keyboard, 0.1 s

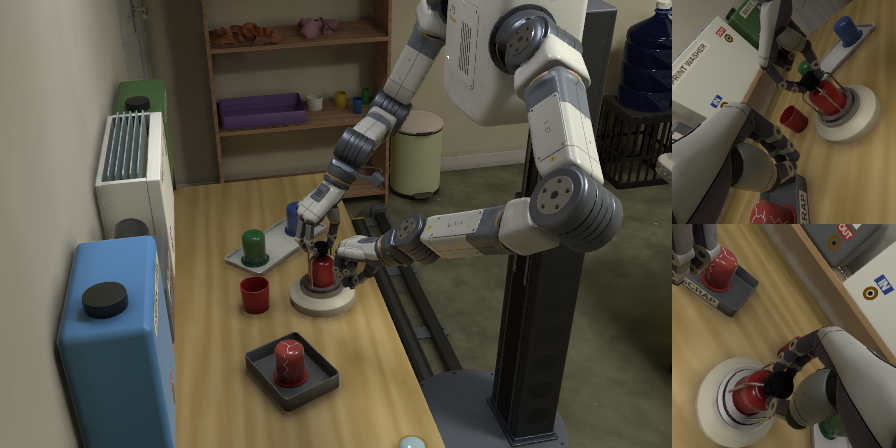R -48 856 1361, 1 100 2, -82 2 -57, 25, tips 15 26 125, 24 66 125, 6 66 125, -10 43 56, -22 42 51. L 14 840 1206, -30 95 10, 67 29 -69, 0, tips 15 -41 124, 24 -50 125, 7 -50 125, -10 -41 60, -21 -41 54. Base. Camera 1754, -1 51 86, 100 2 0

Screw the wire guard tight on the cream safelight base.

R> r2 q3 z4 thumb 0 -2 0 index 0 2 0 middle 1 2 0
